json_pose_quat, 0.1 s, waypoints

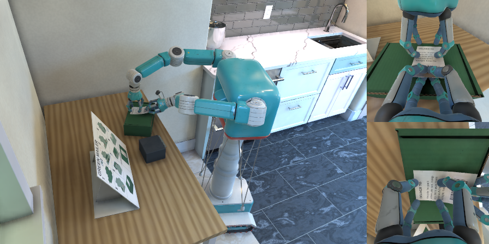R 603 -129 903, 0 1 -100, -61 79 1, 54, tips 0 -34 123, 33 0 123, 0 34 123, -33 0 123. L 530 -123 898, 90 -9 -43, 23 -73 64, 0, tips 0 7 121, 8 0 121, 0 -6 123, -7 0 123. Base. Camera 528 1229 1870, -13 -78 -62, -99 11 7
{"right": {"position": [0.603, -0.129, 0.903], "rotation": [0.001, 0.324, -0.946, -0.004], "gripper": 0.054, "thumb": [0.000, -0.034, 0.123], "index": [0.033, 0.000, 0.123], "middle": [0.000, 0.034, 0.123], "ring": [-0.033, 0.000, 0.123]}, "left": {"position": [0.530, -0.123, 0.898], "rotation": [0.227, 0.795, 0.285, 0.484], "gripper": 0.000, "thumb": [0.000, 0.007, 0.121], "index": [0.008, 0.000, 0.121], "middle": [0.000, -0.006, 0.123], "ring": [-0.007, 0.000, 0.123]}, "base": [0.000, 0.000, 0.000]}

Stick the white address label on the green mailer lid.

{"right": {"position": [0.603, -0.129, 0.883], "rotation": [-0.001, 0.322, -0.947, -0.007], "gripper": 0.053}, "left": {"position": [0.529, -0.123, 0.897], "thumb": [-0.001, 0.002, 0.118], "index": [0.002, 0.004, 0.118], "middle": [0.000, 0.008, 0.115], "ring": [0.005, 0.000, 0.116]}}
